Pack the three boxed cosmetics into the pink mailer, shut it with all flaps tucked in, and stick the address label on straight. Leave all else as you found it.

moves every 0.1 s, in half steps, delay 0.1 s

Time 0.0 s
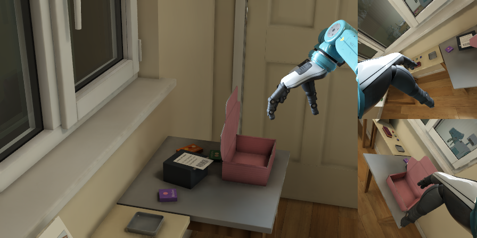C523 R606661664500600500401500487096t515488623i521606624m504606625e692639693 L578630560500600500599500513096t515512623i521394624m504394625e615591491

hold
B501497499
B505489495
B509479490
B513468485
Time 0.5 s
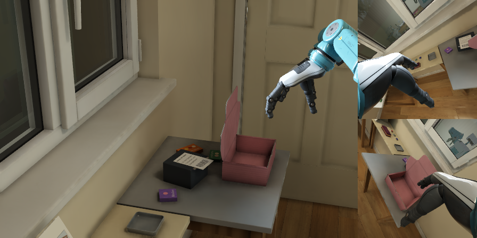C523 R606660667500600500401500488096t515488623i521606624m504606625e692639695 L576630563500600500599500512096t515512623i521394624m504394625e614591493

B517458481
B520451478
B522446475
B524442473
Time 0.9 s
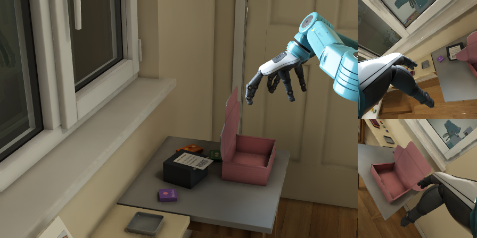C523 R601660695500600500400500495096t515488623i521606624m504606625e689639717 L564630593500600500600500505096t515512623i521394624m504394625e596591522

B524440473
B524441473
B523443474
B521447475
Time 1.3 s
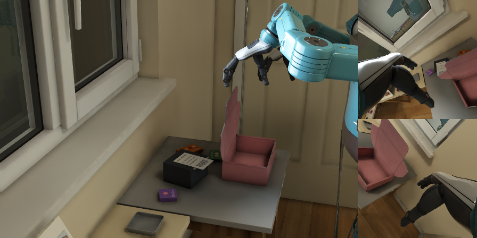C523 R598661728500600500400500504096t515488623i521606624m504606625e687639742 L553630629500600500600500496096t515512623i521394624m504394625e579591555

B519454478
B516462482
B512471487
B508481491
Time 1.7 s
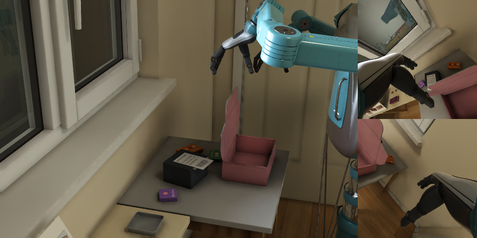C523 R597661750500600500400500509096t515488623i521606624m504606625e688639758 L547630654500600500600500491096t515512623i521394624m504394625e569591578

B504491496
hold
hold
hold
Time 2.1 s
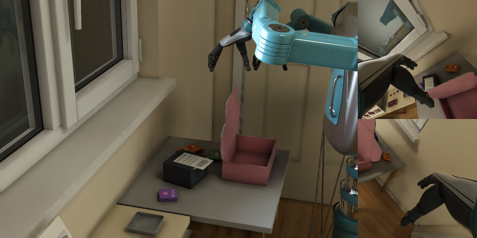C523 R597660752500600500400500510096t515488623i521606624m504606625e688639761 L547630657500600500600500490096t515512623i521394624m504394625e567591581

hold
hold
hold
hold
R500510500e494518495 L500510500e495534503
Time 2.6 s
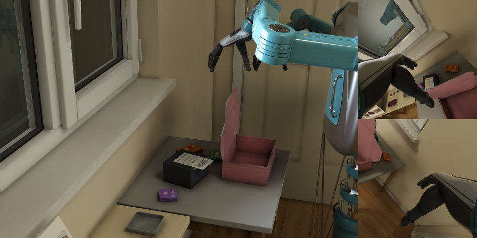C523 R597661752500600500400500510096t515488623i521606624m504606625e688639761 L547630657500600500600500490096t515512623i521394624m504394625e567591581

R499526502e481564479 L499526502e488580511
R496544502500500497500e475582476 L497544500e484612518
R493554502498500496500e482566487 L497550500e488618521
R496556502500500494500e491546498 L500546500e491612523
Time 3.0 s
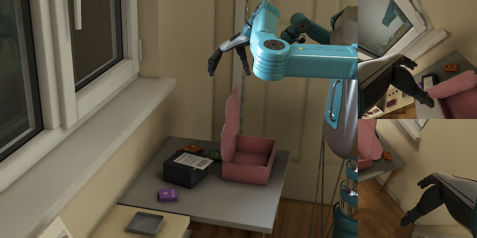C523 R597667752501600500400502510096t515488623i521606624m504606625e684652757 L546637657500600500600500490096t515512623i521394624m504394625e565611584

R497546500e492538504 L503534500e491594526
R497526500e495522503 L503518500e496554517
Re497506500 L502504501
R500498500500500500500
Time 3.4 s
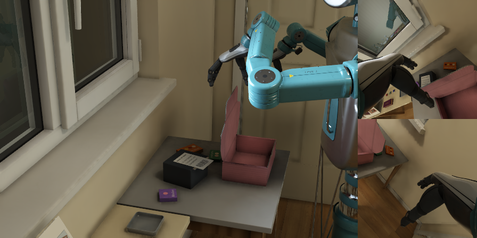C523 R596675752504600499401504510096t515488623i521606624m504606625e683657757 L546643657500600500600500490096t515512623i521394624m504394625e564624588

hold
hold
R473510482500492500500
R447518463498484499500
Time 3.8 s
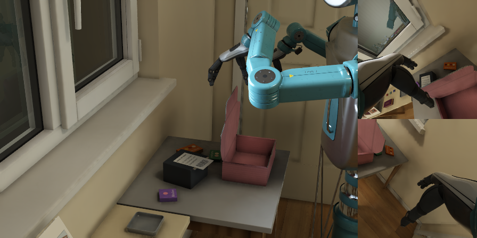C523 R596675752504600499401504510096t515488623i521606624m504606625e683657757 L546643657500600500600500490096t515512623i521394624m504394625e564624588

R425526447497480500500
R414530440497478503500
R410530437497476503500
R410530437497474500500e396488530
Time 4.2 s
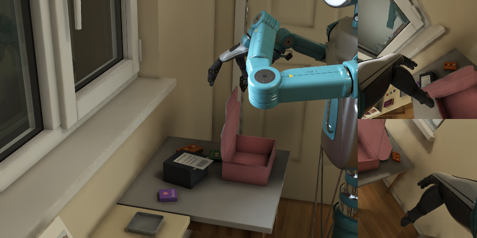C523 R580681741504600499400504494096t515488623i521606624m504606625e664652769 L546643657500600500600500490096t515512623i521394624m504394625e564624588

R408530438497474500500e394514505
R408530438496474502500e396538480
R410530437496474505500e400550460
R408530435497474503500
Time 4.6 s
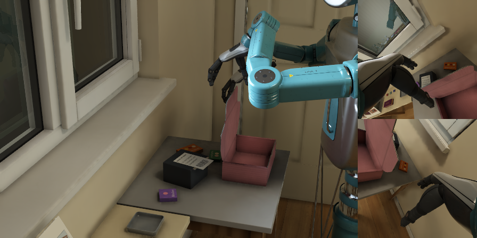C523 R561688728505600498403504476096t515488623i521606624m504606625e642658766 L547643657500600500600500490096t515512623i521394624m504394625e564624588

R408530432497474503500
R409530431497476503500
R412528431499476504500
R412526431500476506500
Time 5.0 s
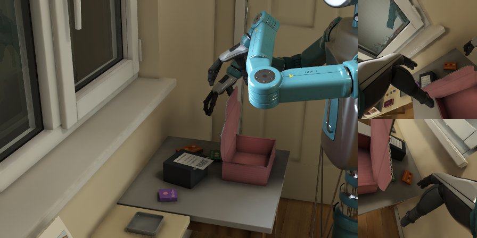C523 R542694714504600497409503459096t515488623i521606624m504606625e622664753 L546643657500600500600500490096t515512623i521394624m504394625e564624588

R415526430500478506500
R422526431502480504500
R425526434502482504500
R430528438502482504500
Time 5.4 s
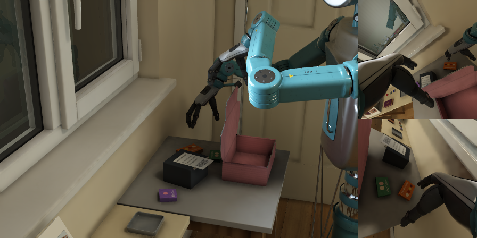C523 R525700700503600499416502445096t515488623i521606624m504606625e606664740 L546643657500600500600500490096t515512623i521394624m504394625e564624588

R445530451502486504500
R464530465502492504500
R481520482500496503500
R492508494
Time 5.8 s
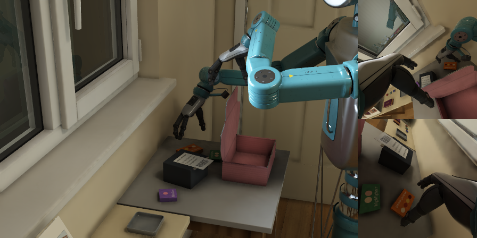C523 R515706691501600500421501438096t515488623i521606624m504606625e599663731 L546643657500600500600500490096t515512623i521394624m504394625e564624588

R497502497
hold
hold
hold
Re498494509
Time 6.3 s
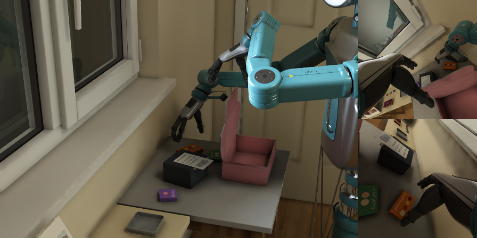C523 R514706690500600500422500438096t515488623i521606624m504606625e599663730 L546643657500600500600500490096t515512623i521394624m504394625e564624588

Re493480523
Re491468532
R500500500e490464533
Re487462531
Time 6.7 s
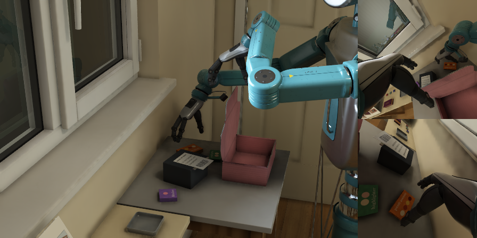C523 R514706690500600501422500438096t515488623i521606624m504606625e597657736 L546643657500600500600500490096t515512623i521394624m504394625e564624588

Re487460528
Re488458524
Re486458520
Re486458517
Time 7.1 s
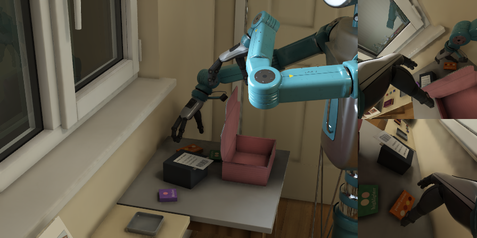C523 R514706690500600500422500438096t515488623i521606624m504606625e595651740 L546643657500600500600500490096t515512623i521394624m504394625e564624588

Re486458514
Re488466511
hold
hold
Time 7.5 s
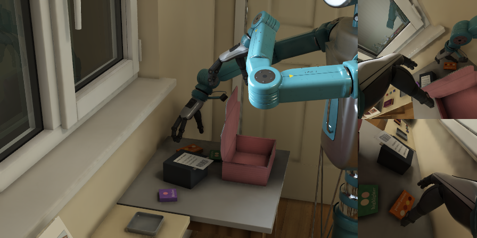C523 R514706690500600500421500438096t515488623i521606624m504606625e592642743 L546643657500600500600500490096t515512623i521394624m504394625e564624588

hold
R500492503500498500500
R498488506500496500500
R496496505
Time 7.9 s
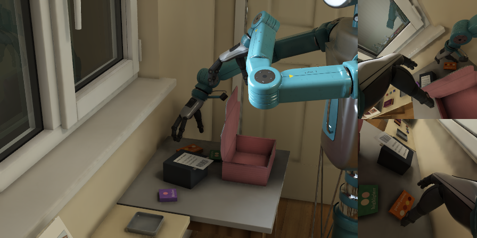C523 R514705691500600500422500437096t515488623i521606624m504606625e592641744 L546643657500600500600500490096t515512623i521394624m504394625e564624588

R497510503
R500512500
hold
hold
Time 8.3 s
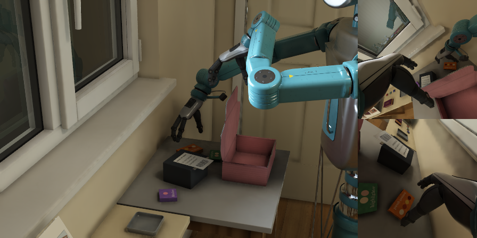C523 R514707691500600500423500437096t515488623i521606624m504606625e592642743 L546643657500600500600500490096t515512623i521394624m504394625e564624588

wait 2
R500522500
R500542500
R500554500
R502554501
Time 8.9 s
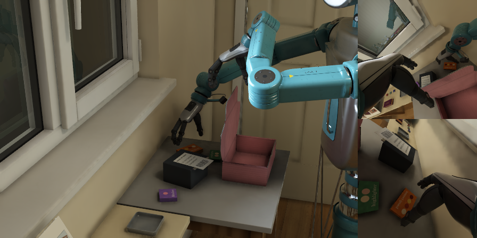C523 R514712691500600500423500437096t515488623i521606624m504606625e592646740 L546643657500600500600500490096t515512623i521394624m504394625e564624588

R500548500
R500536500
R500518500
hold
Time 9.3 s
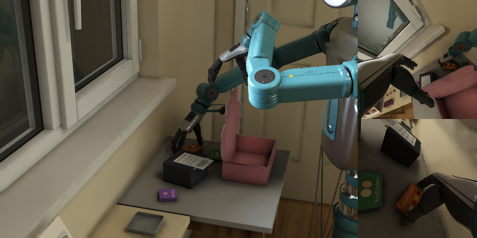C523 R514721691500600500423500437096t515488623i521606624m504606625e592649738 L546643657500600500600500490096t515512623i521394624m504394625e564624588

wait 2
Rt500502501i500498501m500497500
Rt500505501i500495501m500495500
Rt500504501m500495500
Rt500506501i500494500m500495500
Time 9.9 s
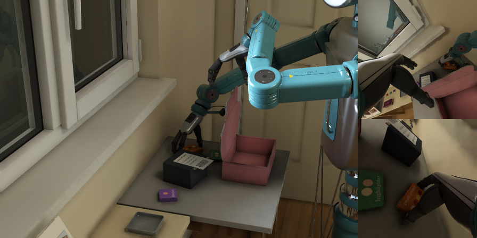C523 R514722691500600500423500437095t515491624i521602625m504603625e592650737 L546643657500600500600500490096t515512623i521394624m504394625e564624588

Rt500506500i500495500m500495500
Ri500495500m500495500
Rt500504500i500495500m500495500
Rt499500500i500499500m500495500
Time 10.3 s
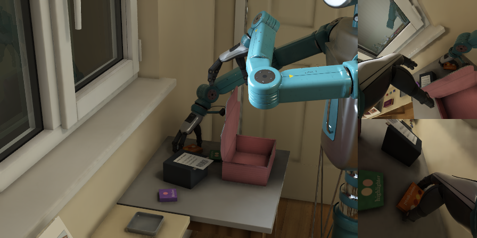C523 R514721691500600500423500437084t515497624i521596625m504597625e592649737 L546643657500600500600500490096t515512623i521394624m504394625e564624588

Ri500501500m500495500
Rt500503500i500498500m500500501
Rt501510501i500494501m500499500
Rt501516501i500490501m500497500
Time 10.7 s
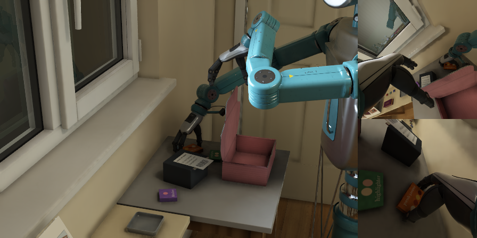C523 R514721691500600500423500437081t515498624i521594625m504595626e592649737 L547643657500600500600500490096t515512623i521394624m504394625e564624588

Rt501519501i500488501m500494499
Rm500494500
Rm500494500
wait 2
R506474505500498500500 L487514476t500496501i500505501m500505500e500492466
R515450516497496500500 L472528453500500497500e499482431
R537440537492490501500 L462538434t500496501i500505501m500505500e502474408
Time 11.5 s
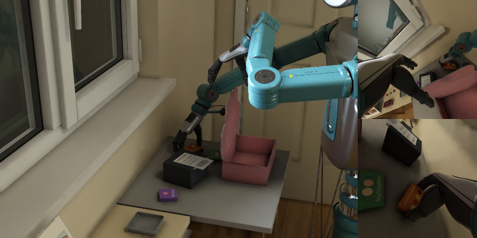C523 R515718692500600500423500436080t515499624i521594625m504594625e594647742 L545645654500600500600500490096t515510624i521398625m504396625e563622581

R557448556484486500500 L456544426500500494500t500495501m500501500e509486406
R568460571482484500500 L453546426t500489502i500506501m500502500e517504415
R573476572482482500500 L453548432500500497500t500498500i500501500m500501500
R579486574482480503500 L448552438500498497500t500494501i500504501m500503500
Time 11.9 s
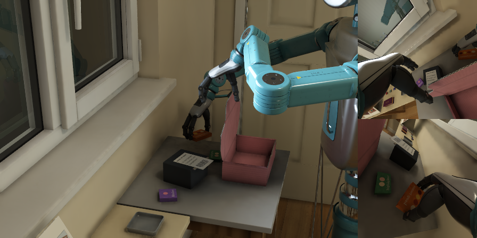C523 R527708704500599490430492429080t515499624i521594625m504594625e607644758 L536654639503600500599497490085t515502625i521403626m504400625e567622563

R583490575481480504500 L441556442500496497500t500504499i500498499m500501500
R590488571482480506500 L435558450500494500500
R597486561484480507500e585480548 L434560457500494500500i500497499
R602484547488480508500 L433564464500492500500
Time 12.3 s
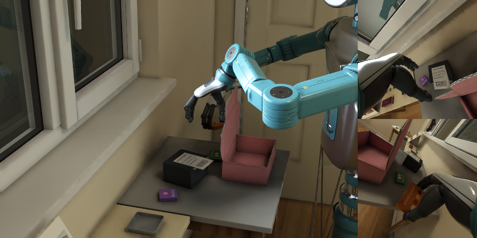C523 R545705718498597477441480421080t515499624i521594625m504594625e625642770 L523666627505600500600495493087t515504625i521402625m504401625e570628556

R606482532492482509500 L436568467499492502500
R603480514495484512500 L438572465500492503500
R598478496500486513500 L440576465502492504500
R587478469505486510500 L442580466500492506500
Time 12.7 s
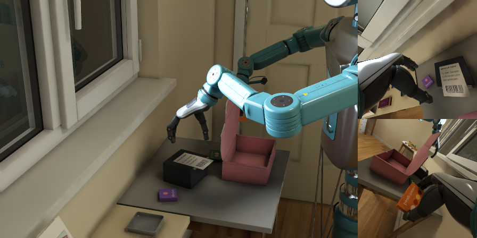C523 R566701724493596472453472416080t515499624i521594625m504594625e643633777 L509680619505600500600495499089t515505624i521401625m504401625e571634557

R573480444509486508500 L446582468500492506500
R549486421513488503500 L451584469500492506500
R523490402514488499500 L456582471500492506500
R499494389514490496500 L469568481
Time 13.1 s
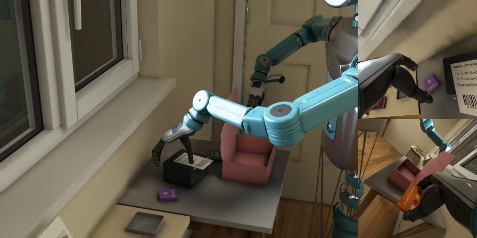C523 R580698711491597479462477410080t515499624i521594625m504594625e644630778 L498698612502600500600498504089t515505624i521401625m504401625e572641561

R485498388515492494500e420562471 L481550489500496503500
R475500390515494494500 L493526496
R470500393515496494500
R472504397515496494500
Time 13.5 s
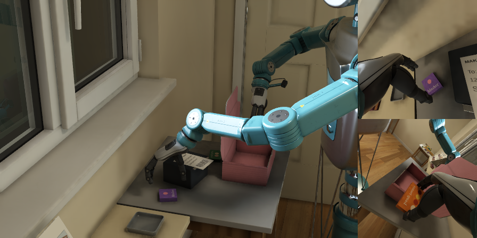C523 R577697691495599488467487406080t515499624i521594625m504594625e631640773 L495707610501600500600499507089t515505624i521401625m504401625e573644563

R474508404515496494500
R481512424511496496500 L500500500
R487514447507496498500
R492510472504498498500
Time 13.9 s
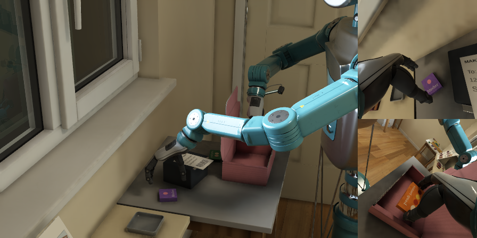C523 R572699671499600499470499405080t515499624i521594625m504594625e613652758 L495707610500600500600500507089t515505624i521401625m504401625e573644563

R498504487
hold
hold
hold
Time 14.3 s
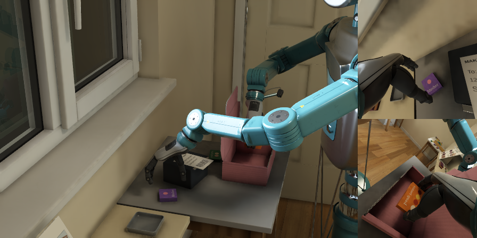C523 R571701667500600501471501404080t515499624i521594625m504594625e609654754 L495707610500600500600500507089t515505624i521401625m504401625e573644563

R499520502 L500522500t500498500i500503500m500503500
R497542503 L500542500t500495500i500506500m500505500
R499552502 L500556500m500505500
R500552500 L498554499t500496500i500505500m500505500
